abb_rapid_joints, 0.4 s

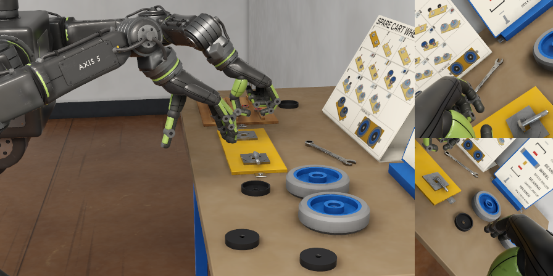R joints 109 88 -91 117 89 -71 15, 418 -376 129, 0 -1 -100, 97 25 0, 96, tips 15 -12 123, 21 106 124, 4 106 125, -13 107 122, -28 104 102. L joints 93 -4 -84 70 53 -83 74, 567 -121 89, 4 -2 -100, -100 1 -4, 10, tips 18 -29 106, 18 -65 108, 7 -44 74, -10 -41 65, -22 -39 59. Torso joints 333. Base. Camera 336 -1546 508, 8 95 -31, 100 -9 -2
T_ROB_R: MoveAbsJ [109.3,88.5,-90.7,117.3,89.0,-70.8,15.4], vmax, fine, tool0;
T_ROB_R: g_MoveTo 96.0;
T_ROB_R: Set_thumb [14.9,-12.0,123.1];
T_ROB_R: Set_index [21.1,105.6,124.2];
T_ROB_R: Set_middle [3.9,106.3,125.3];
T_ROB_R: Set_ring [-12.5,106.7,121.6];
T_ROB_R: Set_little [-28.2,104.4,102.2];
T_ROB_L: MoveAbsJ [92.5,-3.8,-84.2,70.1,53.1,-83.1,74.0], vmax, fine, tool0;
T_ROB_L: g_MoveTo 9.7;
T_ROB_L: Set_thumb [17.6,-29.4,106.3];
T_ROB_L: Set_index [17.9,-64.5,108.0];
T_ROB_L: Set_middle [6.6,-43.7,74.2];
T_ROB_L: Set_ring [-9.7,-40.5,64.7];
T_ROB_L: Set_little [-21.6,-38.9,58.8];
Set_torso [332.6];
Set_base [0.0,0.0,0.0];

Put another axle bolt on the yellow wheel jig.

T_ROB_R: MoveAbsJ [109.2,88.6,-90.8,117.3,89.0,-70.6,15.3], vmax, fine, tool0;
T_ROB_L: MoveAbsJ [91.6,11.7,-82.9,82.4,54.6,-82.9,70.2], vmax, fine, tool0;
T_ROB_L: g_MoveTo 9.5;
T_ROB_L: Set_thumb [17.6,-29.3,106.4];
T_ROB_L: Set_index [18.0,-64.4,107.8];
T_ROB_L: Set_middle [6.6,-43.8,74.3];
T_ROB_L: Set_ring [-9.7,-40.5,65.4];
T_ROB_L: Set_little [-21.1,-39.0,59.5];
